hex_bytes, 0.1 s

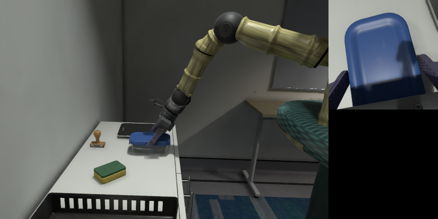R -41 421 929, -53 85 0, 1 0 100, 110. Camera 479, 1 30 95, 100 -4 0

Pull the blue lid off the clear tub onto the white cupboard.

80080080080080080053D
